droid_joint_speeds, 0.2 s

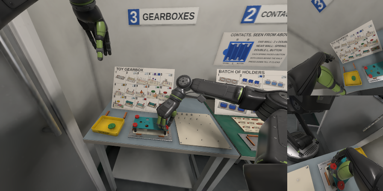R joints 119 70 -117 100 134 -79 -72, 389 -299 62, -3 -2 -100, -12 99 -2, 17, tips 14 32 124, 24 62 125, 6 64 125, -9 40 59, -21 39 54. L joints 132 -9 -82 32 96 -92 27, 522 -83 391, -1 0 -100, -94 34 1, 96, tips 15 12 123, 21 -106 124, 4 -106 125, -13 -107 121, -28 -104 102. Torso joints 259. Base. Camera 104 -42 446, 79 -37 -50, -42 -91 0

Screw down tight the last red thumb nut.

[0.26, 0.68, 0.01, 0.85, -1.01, 0.91, 2.25, 0.98, 0.000, 0.000, 0.000, 0.000, 0.000, 0.000, 0.000, 0.000, 0.000, 0.000, 0.004, -0.007, -0.002, 0.005, -0.002, 0.00, -0.01, 0.00, -0.01, 0.00, 0.00, -0.01, 0.00, 0.000, 0.000, 0.000, 0.000, 0.000, 0.000, 0.000, 0.000, 0.000, 0.000, 0.000, 0.000, 0.000, 0.000, 0.000, 0.000, 0.000, 0.000, 0.00]
